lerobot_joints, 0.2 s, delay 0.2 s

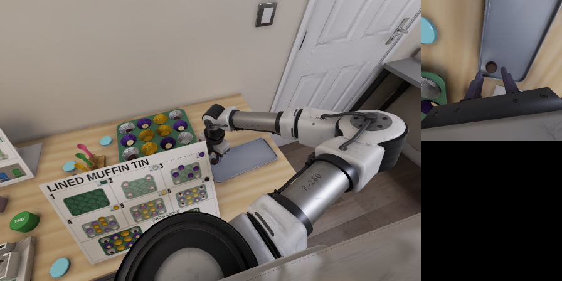R joints 77 100 -111 120 -91 66 -79, 621 -144 49, 0 0 -100, -86 -52 0, 40. Torso joints 684. Base. Head -16 52. Camera 242 -21 668, 59 -17 -79, -28 -96 0
{"j1.pos": 76.8, "j2.pos": 100.4, "j3.pos": -111.2, "j4.pos": 120.5, "j5.pos": -91.3, "j6.pos": 66.4, "j7.pos": -79.2, "grip.pos": 36, "t1.pos": 683.8, "forward.pos": 0.0, "left.pos": 0.0, "turn_left.pos": 0.0, "pan.pos": -16.1, "tilt.pos": 52.0}

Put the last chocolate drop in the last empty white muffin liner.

{"j1.pos": 76.8, "j2.pos": 100.2, "j3.pos": -111.6, "j4.pos": 120.4, "j5.pos": -91.7, "j6.pos": 66.3, "j7.pos": -79.1, "grip.pos": 36, "t1.pos": 683.8, "forward.pos": 0.0, "left.pos": -0.2, "turn_left.pos": 0.0, "pan.pos": -16.0, "tilt.pos": 52.1}
